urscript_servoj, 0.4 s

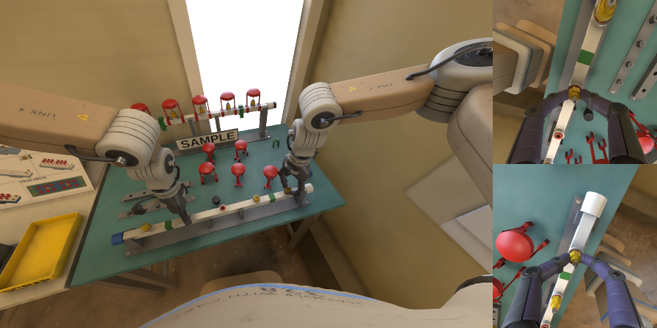R joints 103 24 -114 104 -69 7 -37, 380 -200 108, 0 0 -100, -90 -43 0, 12, tips 0 -14 145, 0 15 146. L joints 109 12 -120 112 -60 7 35, 334 141 107, -1 1 -100, 88 47 0, 12, tips 0 14 145, 0 -14 146. Torso joints 540. Base. Camera 97 -12 586, 65 -10 -75, -15 -99 0
servoj([1.7992, 0.4139, -1.9821, 1.8096, -1.2091, 0.1157, -0.6446]) # right
rq_move(230) # right
set_thumb([0.000, -0.014, 0.145]) # right
set_index([0.000, 0.015, 0.146]) # right
servoj([1.8995, 0.2049, -2.0913, 1.9521, -1.0466, 0.1287, 0.6173]) # left
rq_move(231) # left
set_thumb([0.000, 0.014, 0.145]) # left
set_index([0.000, -0.014, 0.146]) # left
set_torso([0.540])
set_base([0.000, 0.000, 0.0000])

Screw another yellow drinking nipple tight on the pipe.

servoj([1.7799, 0.4199, -1.9532, 1.8036, -1.2362, 0.1080, 0.3183]) # right
rq_move(255) # right
set_thumb([0.000, 0.006, 0.136]) # right
set_index([0.000, -0.016, 0.130]) # right
servoj([1.9688, 0.1677, -2.1890, 1.9699, -0.9332, 0.1510, -0.3245]) # left
rq_move(255) # left
set_thumb([0.000, -0.006, 0.136]) # left
set_index([0.000, 0.016, 0.130]) # left
set_base([0.000, 0.000, -0.0001])
